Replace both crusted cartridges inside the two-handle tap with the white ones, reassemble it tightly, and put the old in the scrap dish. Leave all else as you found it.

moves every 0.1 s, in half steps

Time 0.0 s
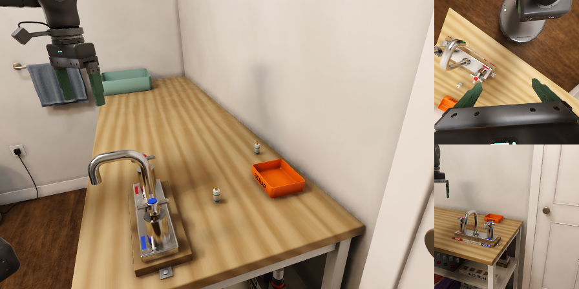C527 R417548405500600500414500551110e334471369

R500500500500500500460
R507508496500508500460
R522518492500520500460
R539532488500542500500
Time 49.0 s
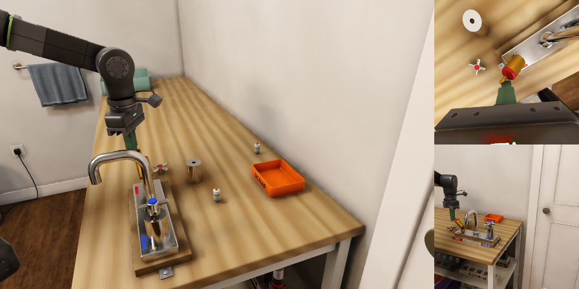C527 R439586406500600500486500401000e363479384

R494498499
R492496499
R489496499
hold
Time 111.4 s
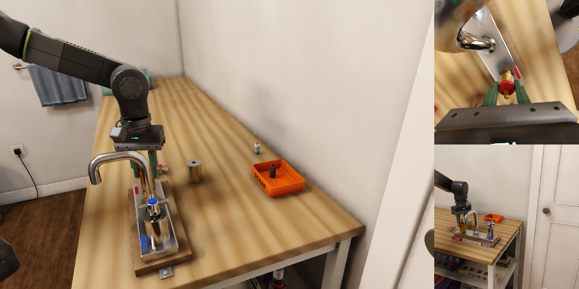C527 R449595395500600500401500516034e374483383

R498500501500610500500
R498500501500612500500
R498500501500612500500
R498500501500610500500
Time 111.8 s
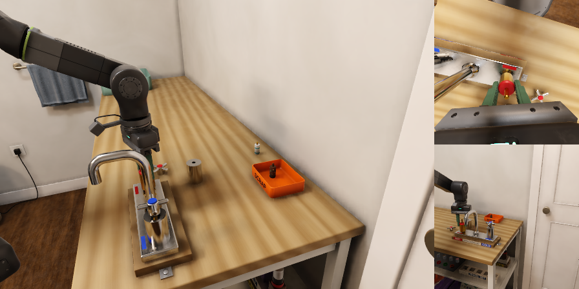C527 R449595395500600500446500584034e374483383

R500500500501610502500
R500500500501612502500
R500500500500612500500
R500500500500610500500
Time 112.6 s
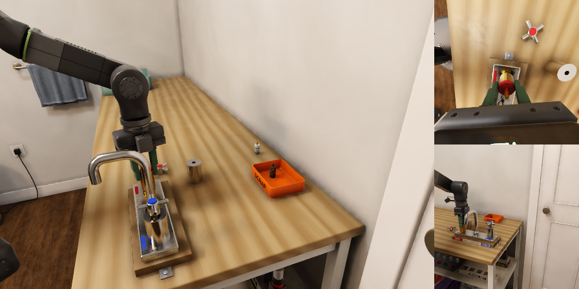C527 R449595395500600500589500545034e374483383

R499500498500608500500
R499500498500588500500
R497500500500566500500
R498498501500538500500
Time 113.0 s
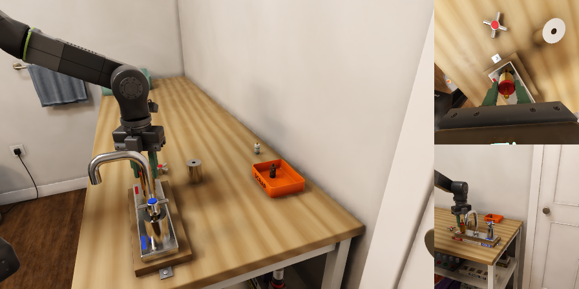C527 R449595395500600500599500483035e374483383

hold
hold
R498498501500504500513
hold
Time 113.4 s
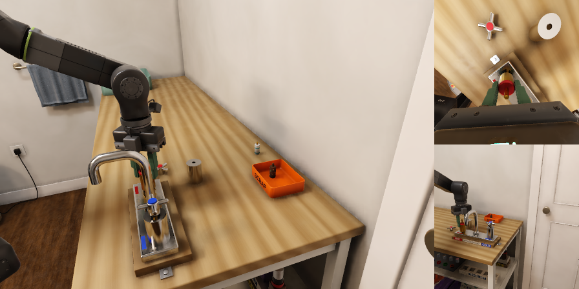C527 R449595395500600500598500478034e374483383

hold
hold
hold
hold
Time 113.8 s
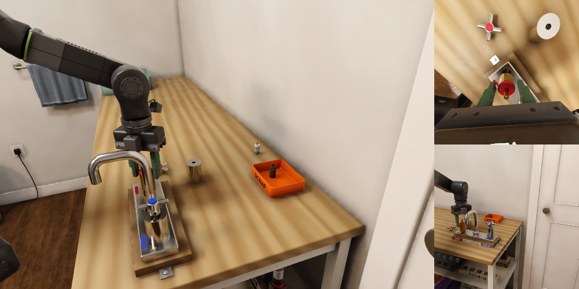C527 R449595396500600500597500477048e374483383

R497480497500502500509
R497460497
R497442500502500499500
R498436501
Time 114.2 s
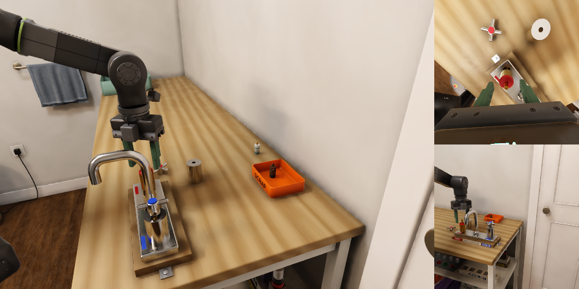C527 R449586395500600500597500476057e371481381

R504444505
R510462510
R525482521500504500500
R541500534500506500500
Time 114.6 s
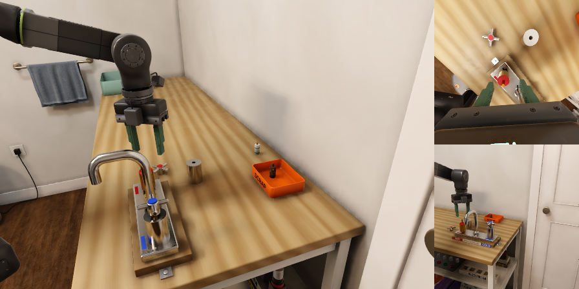C527 R453579399500600501597500475057e370481381

R554514543500506500500
R562524550500508500500
R567532553499510498500
R566536552499510498500
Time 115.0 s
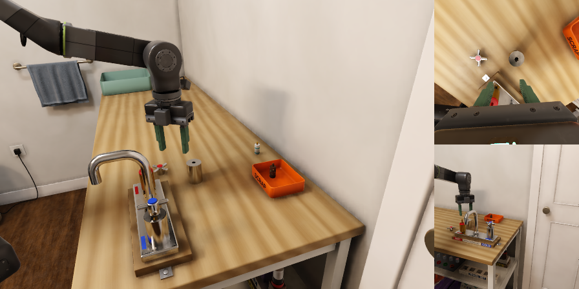C527 R468585410500600500595500468057e383490389

R555538545502508499500
R542538535502506499500
R526536522
R512532511502502499500
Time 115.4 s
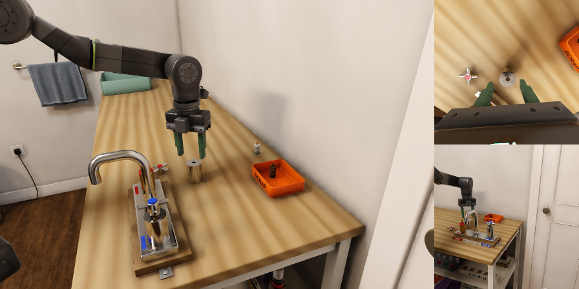C527 R476594417500600500594500465057e393499395

R503516503
hold
R499498498
hold
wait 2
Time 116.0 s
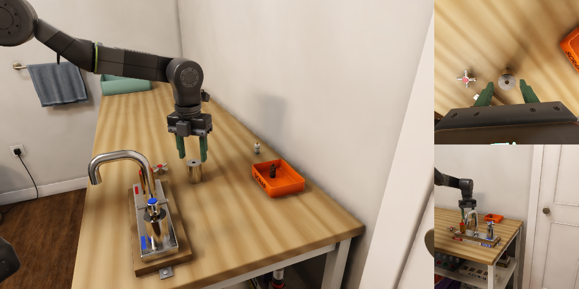C527 R477595417500600501593500464057e394500396

R499512498
R499526498
R499532498
R499528498
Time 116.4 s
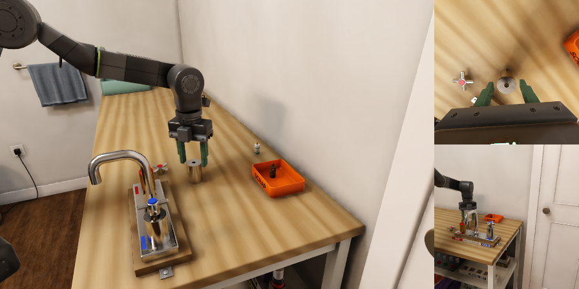C527 R477600417500600501593500464057e395502396

R497516500
hold
hold
R499498498500500500482
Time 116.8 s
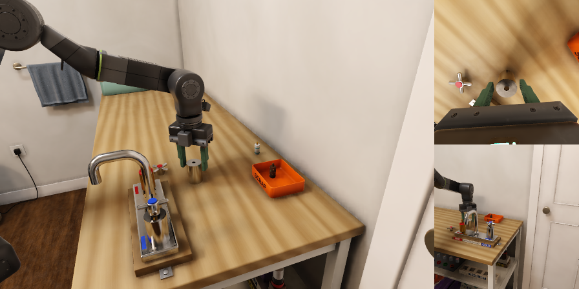C527 R477602417500600501593500464057e396503396

hold
hold
hold
hold
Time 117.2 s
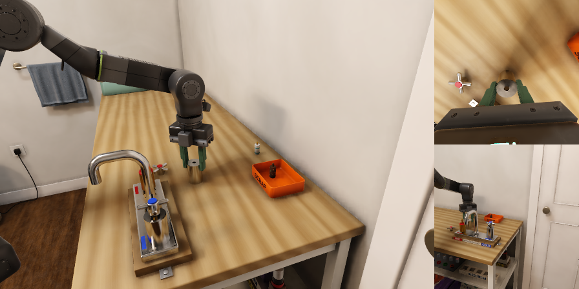C527 R477602417500600501593500464042e396503396

hold
hold
R497498500499500498496
hold
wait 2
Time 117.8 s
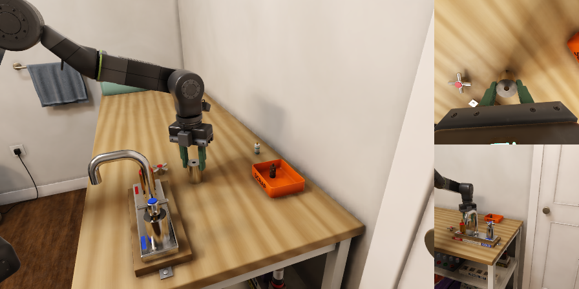C527 R477602417500600500593500464042e396503397

R496480498
R493460495
R487444490
R477440485
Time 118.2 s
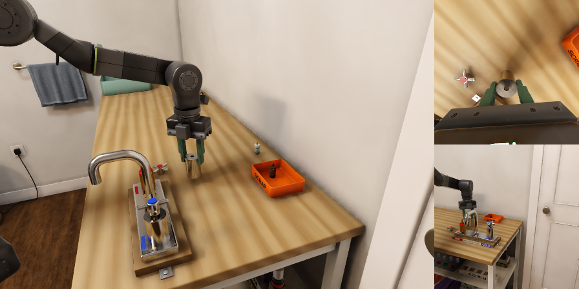C527 R476596416501600500593500464042e393499395

R465436477
R455434467
R443434459
R436436454
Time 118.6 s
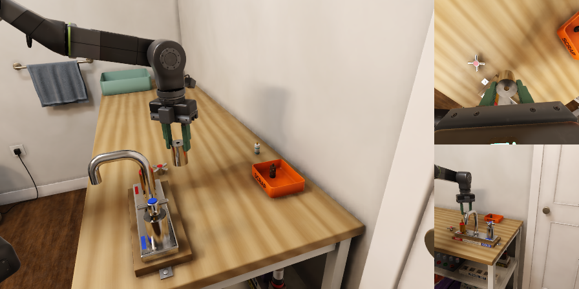C527 R467582409501600500593499464042e382489389

R434438451
R435442453
R442458458
R451474466
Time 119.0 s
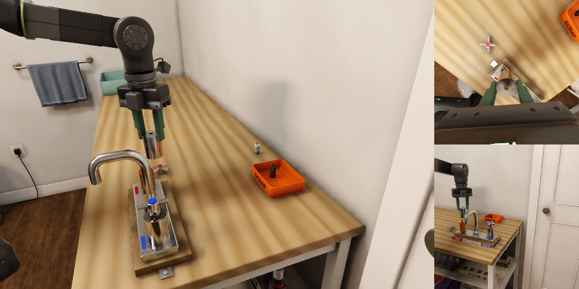C527 R453570399501600500593499464042e368480381

R468494477
R481508487
R491510495
hold
